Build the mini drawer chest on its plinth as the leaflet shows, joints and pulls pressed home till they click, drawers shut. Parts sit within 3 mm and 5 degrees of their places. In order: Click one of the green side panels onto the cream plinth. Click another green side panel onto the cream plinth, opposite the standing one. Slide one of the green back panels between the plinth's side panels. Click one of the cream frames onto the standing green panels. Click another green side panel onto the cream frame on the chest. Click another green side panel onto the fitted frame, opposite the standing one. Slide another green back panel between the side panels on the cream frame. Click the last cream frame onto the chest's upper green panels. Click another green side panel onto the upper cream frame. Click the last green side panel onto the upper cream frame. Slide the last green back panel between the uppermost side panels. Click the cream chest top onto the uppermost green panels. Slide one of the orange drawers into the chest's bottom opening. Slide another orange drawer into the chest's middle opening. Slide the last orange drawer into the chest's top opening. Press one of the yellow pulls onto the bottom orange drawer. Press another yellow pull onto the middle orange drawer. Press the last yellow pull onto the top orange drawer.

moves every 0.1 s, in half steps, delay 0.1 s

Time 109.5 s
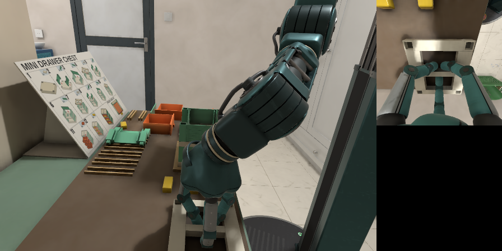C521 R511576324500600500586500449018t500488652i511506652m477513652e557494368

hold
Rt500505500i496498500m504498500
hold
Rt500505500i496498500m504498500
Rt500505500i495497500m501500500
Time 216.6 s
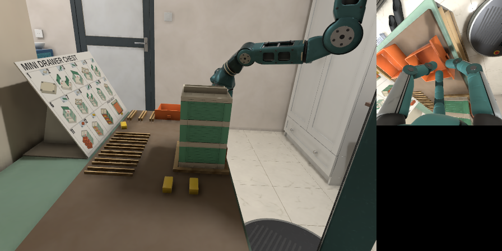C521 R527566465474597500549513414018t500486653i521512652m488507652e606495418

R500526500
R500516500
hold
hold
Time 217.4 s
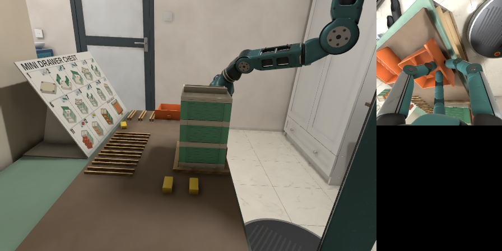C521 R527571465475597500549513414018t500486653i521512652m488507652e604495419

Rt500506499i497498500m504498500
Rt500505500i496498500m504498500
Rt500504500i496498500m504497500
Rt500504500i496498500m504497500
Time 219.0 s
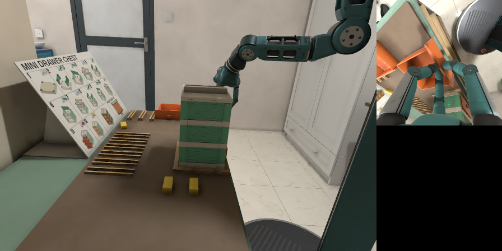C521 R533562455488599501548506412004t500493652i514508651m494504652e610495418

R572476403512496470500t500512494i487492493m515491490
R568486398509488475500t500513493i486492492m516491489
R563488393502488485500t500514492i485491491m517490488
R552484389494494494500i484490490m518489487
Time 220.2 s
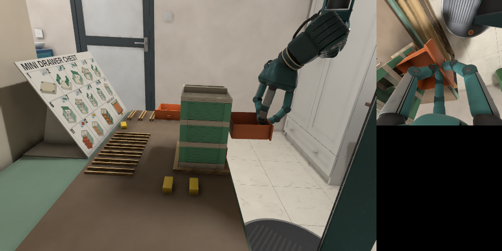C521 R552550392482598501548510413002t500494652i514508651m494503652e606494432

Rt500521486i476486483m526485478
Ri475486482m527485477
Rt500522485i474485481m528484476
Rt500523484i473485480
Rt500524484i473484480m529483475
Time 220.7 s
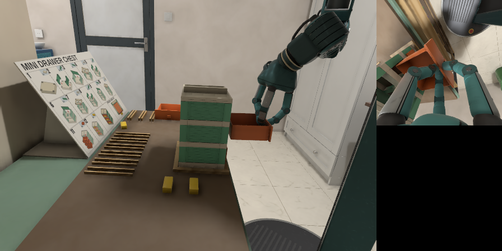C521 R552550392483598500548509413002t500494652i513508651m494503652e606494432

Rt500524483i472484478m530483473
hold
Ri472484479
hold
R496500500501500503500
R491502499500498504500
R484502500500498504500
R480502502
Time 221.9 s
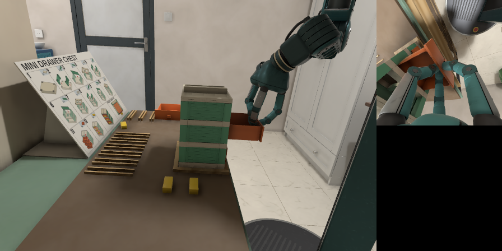C521 R547550392480598500549510413002t500494651i513508651m494503652e605495429

R452500500
R461500500
R477500500
hold
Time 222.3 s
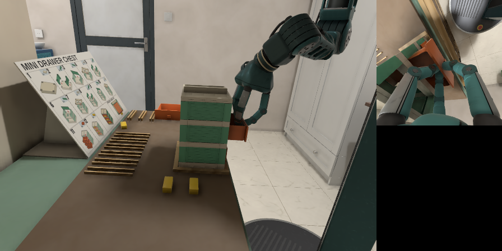C521 R536551392480598500549510413002t500494651i513508651m494503652e602495424

hold
R500498500
Rt500507495i489493492m513492490
Rt500492501i507504499m493504501
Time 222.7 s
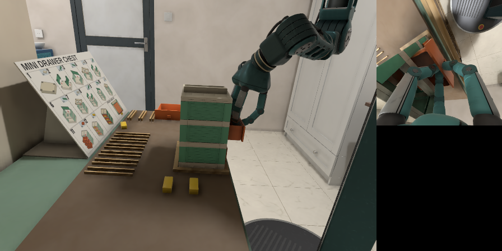C521 R535551392480598501548511413002t500494651i513508651m494503652e602495423

R500500500t500492501
Ri507504498
Ri507504501
Ri503502502
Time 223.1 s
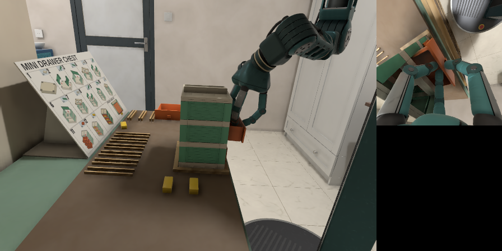C521 R535551392479598501548511413016t500487652i519511649m489507652e602495423

Ri500500503
Ri498499502
Ri498499501
hold
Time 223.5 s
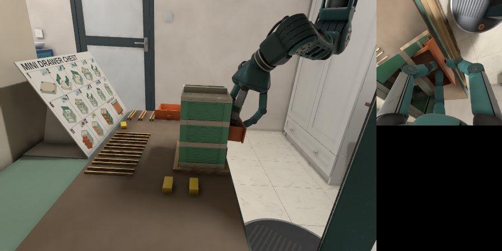C521 R535551392479598501548511413020t500486653i522513651m488507653e602495423

hold
R504478500499502502500
R512460500499502506500
R526472499498502520500
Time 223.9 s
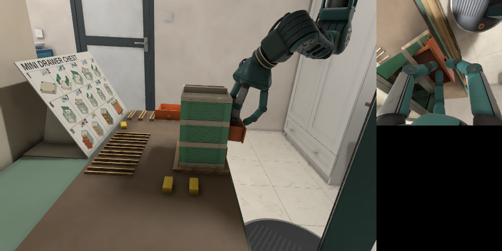C521 R536548392478598500548511413018t500486653i521512652m488507653e602495424

R537498500500500532500
R538518501501500535500
R530526501500500532500
R502530501498500520500
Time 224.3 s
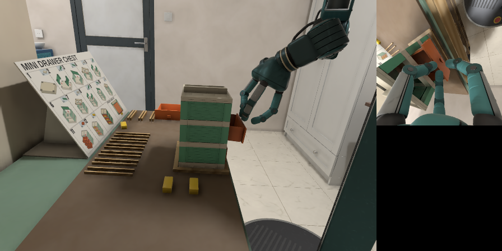C521 R542547392458591501544521413018t500486653i521512652m488507653e606494432

R475528499
R459518499
R455506497
R463500500
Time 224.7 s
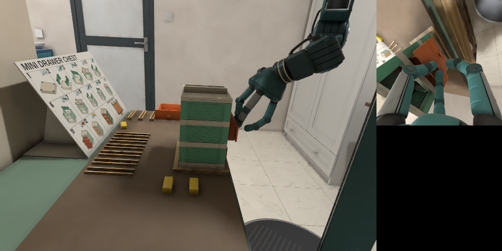C521 R537552392453588500543523413018t500486653i521512652m488507653e606494432

R476498502
R487498502
R498498499
R510496499
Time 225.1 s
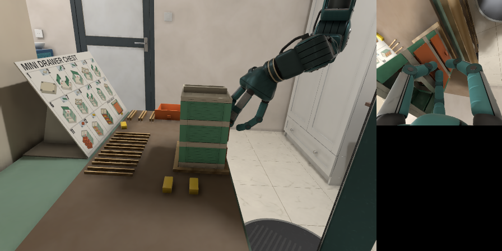C521 R532552392453588500543523413018t500486652i521512652m488507652e605495429

R519496499
R515498502
R506498501
hold
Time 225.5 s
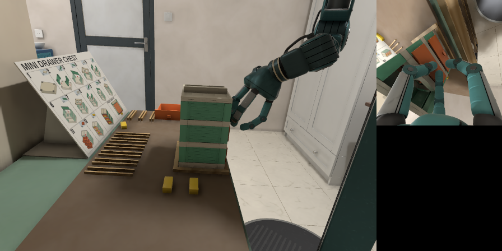C521 R535551392453588500543523413018t500486652i521512652m488507652e606495431

hold
hold
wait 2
R508502526505486491500
R514502556511472481500
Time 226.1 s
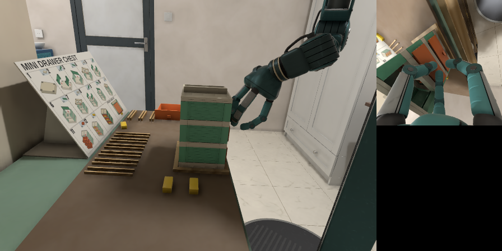C521 R535551392453588500544523413018t500486652i521512652m488507652e606495431

R517498588518460476500
R510492607526456475500
R492500615528468479500
R468510613527486481500
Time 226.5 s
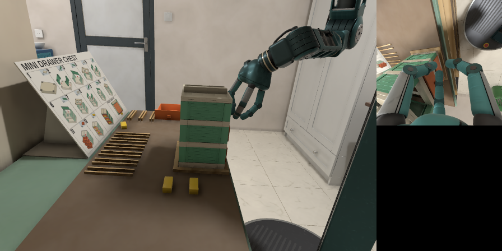C521 R538551412470595503570524433018t500486652i521512652m488507652e619492437

R450514607520504481500
R436512604513516482500
R422508600505514482500
R410506593503508483500
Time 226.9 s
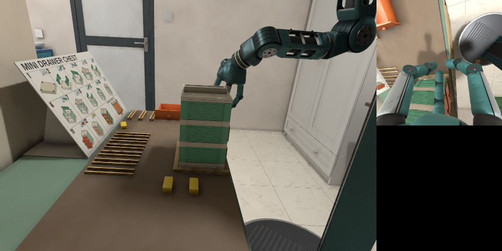C521 R528554434484598514571521433018t500486652i521512652m488507652e617493425

R401510584503500486500
R396516572507492488500
R393520563510488490500
R390518559512486491500
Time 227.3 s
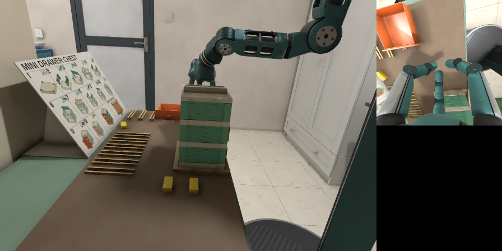C521 R508556452494598516574515435018t500486652i521512652m488507652e593495422

R394512557513484489500
R401506552510484490500
R422500540507486492500
R447496527506490494500
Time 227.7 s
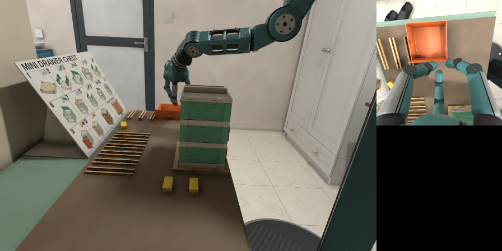C521 R487559464500597524582513445018t500486652i521512652m488507652e567489428

R474496513504494498500
hold
hold
hold
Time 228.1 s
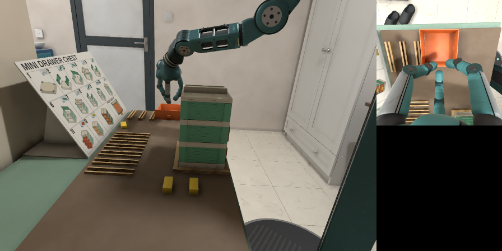C521 R483558467501597526585513448018t500486652i521512652m488507652e558484430

hold
R498504499
R500516500e500516500
R500528500e501532498
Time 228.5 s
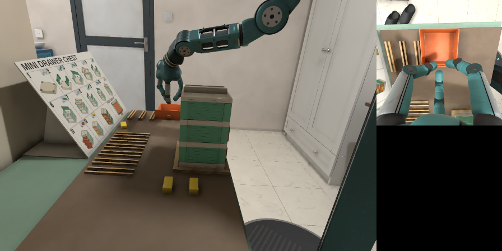C521 R483559467501597526585513448018t500486652i521512652m488507652e558484430

R501532498e503538499
R500522500e500526500
R500510500
hold
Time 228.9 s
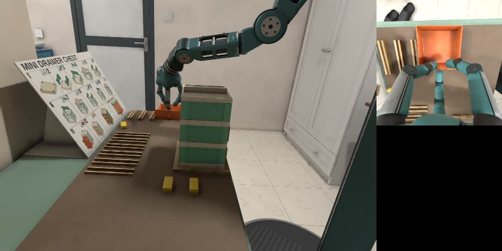C521 R483564467501597526585513448018t500486652i521512652m488507652e558490430

hold
hold
Ri493496500m492505500
Ri493496501
Ri493496500
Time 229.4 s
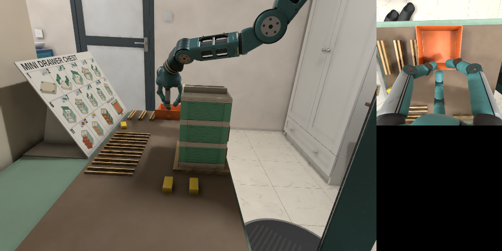C521 R483565467501597526585513448018t500486652i520511652m486508652e558490430

hold
hold
hold
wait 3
R500514500
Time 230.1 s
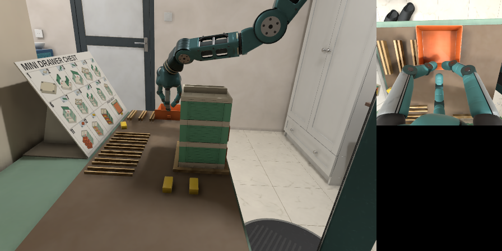C521 R483565467501597526585513448018t500486652i513507652m480512652e558490430

R500526500
R499530502
R499526502
R502516501
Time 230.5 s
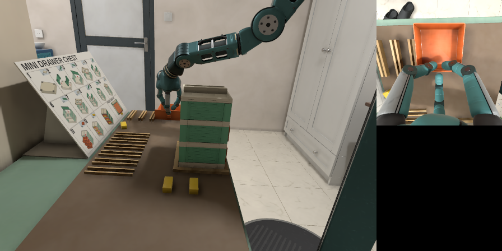C521 R483568467501597526585513448018t500486652i513507652m480512652e556489431

hold
hold
R500500500t500503500i498499500m502499500
Rt500505500i496498500m504498500
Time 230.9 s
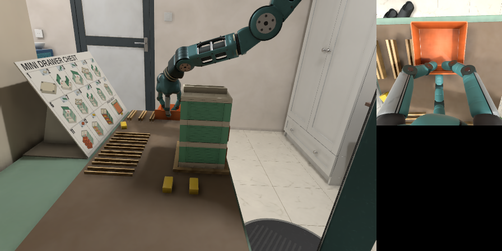C521 R483571467501597526585513448018t500486652i513507652m480512652e555488431

Rt500505500m504498500
Rt500505500i496498500m504497500
Rt500505500i496498500m500500499
Ri496498500m500500499
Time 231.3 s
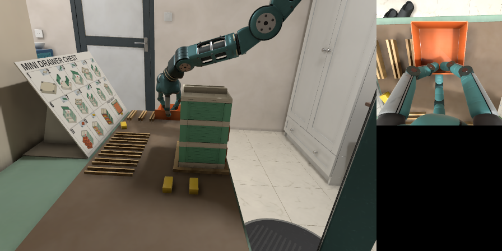C521 R483571467501597526585513448010t500491653i509505652m482510653e555488431

Rt500504499i495497500
Rt500507496i493496495m509495496
Rm509495497
R500498500
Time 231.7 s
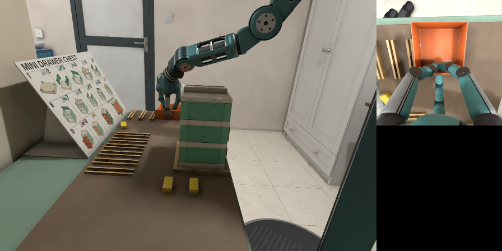C521 R483571467501597526585513448008t500493654i507504654m482511652e555488431

R503484499t500507496i493496495m507496497
R508472498501504503500i491495495m508495497
R537474491496522507500t500508496i490494495m509495496
R571480481491542516500t500509495i489494494m510494495
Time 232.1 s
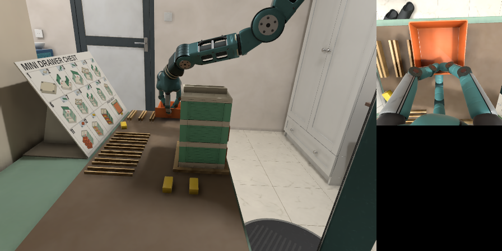C521 R483568467500597526584514447004t500494652i507504652m485508651e558490430

R598482471485560526500t500510495i488493493m511494495
R606476464482572536500t500511494i487493492m512493494
R596464458478580547500t500512493i486492491m513493493
R575452453475582555500t500513493i485492490m514492492
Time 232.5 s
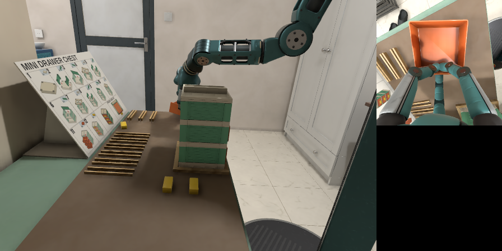C521 R501563461491598517554519418003t500494652i507504652m486508651e579499425

R546446448470580561500i484491490m515492492
R521446443466578563500t500514492i484490488m516491491
R512454435460576562500t500515491i483490487
R516466431456574557500t500516491i482489487m517490490
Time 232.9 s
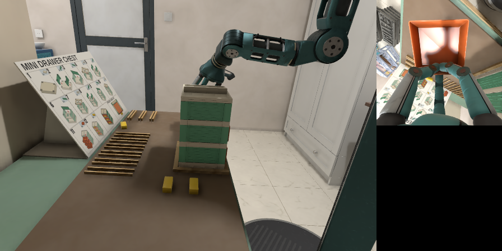C521 R511554451462591512499513401003t500494652i506504652m486508651e600502421

R540482438453576549500t500516490i481489486m518489489
R569494452455580539500t500517489i480488485m519489488
R599502472460582530500t500518489i479488484m520488487
R619504490465582524500i478487484m521488487
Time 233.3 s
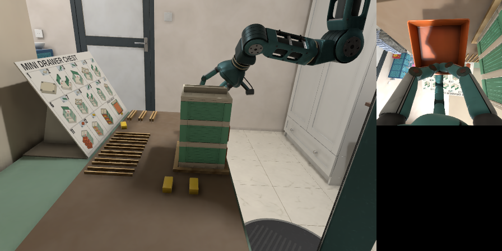C521 R519547437434573519444469423002t500494652i506504652m486508651e612501423

R622498505471582523500t500519488i477487483m522487486
R614490515474582525500t500520488i476486482m523487485
R599484516474584529500t500521487i476486481m523486484
R582480510471584534500t500521486i475485479m524486483
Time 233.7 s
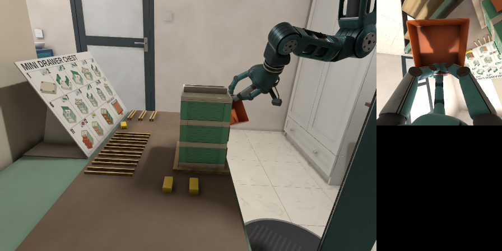C521 R543546437439567543421444475002t500495652i506503652m487508651e626497431

R561480498465586537500t500522485i474485478m525485482
R544482484459586539500t500523484i473485477m526485481
R527486465452584539500i472484476m527485480
R515490449447582536500t500524483m528484479
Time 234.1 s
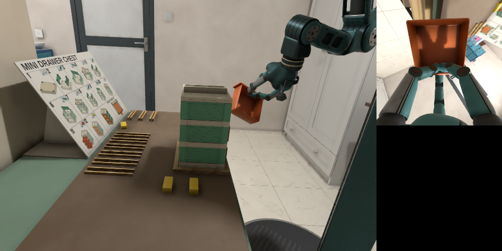C521 R557541437454565561443426535002t500495652i506503652m487508651e632493438

R505492431441580531500t500525483i471483475
R499492417434578527500i471483474m529484478
R492488401426574520500
R488482392423570514500
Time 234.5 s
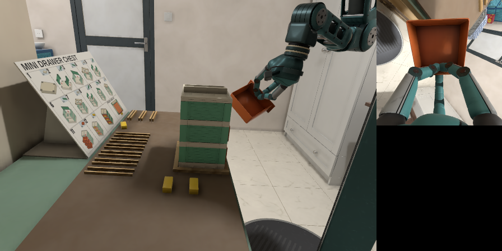C521 R560540423472580553496444583001t500495652i506503651m487508651e632493440

R482474386424564507500
R478470390427556502500
R473480418444538500500
R472494449465522501500
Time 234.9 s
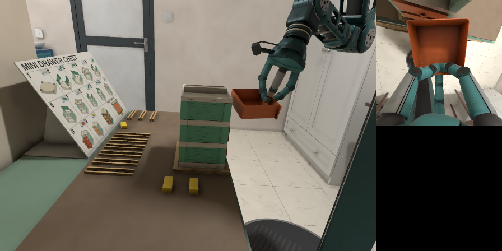C521 R556536399482597515541494591001t500495652i506503651m487508651e629494438

R482502476483510502500
hold
hold
hold
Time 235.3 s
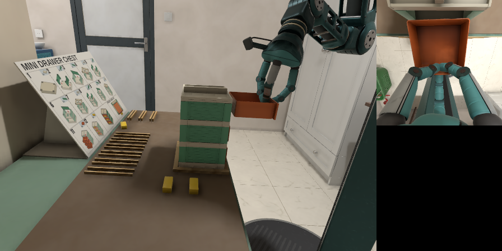C521 R552535392483598500550509586001t500495652i506503651m487508651e628495436

hold
hold
hold
R496502500499502497500
R492502498499504497500
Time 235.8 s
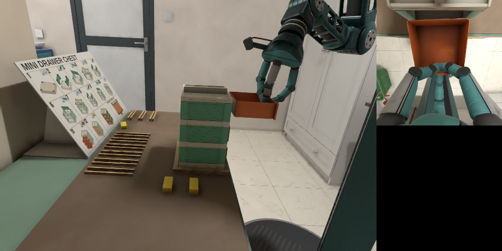C521 R552535392482598500550509586001t500495652i506503651m487508651e628495436

R488502498501504498500
R485502498501504498500
R477500500
R468500500
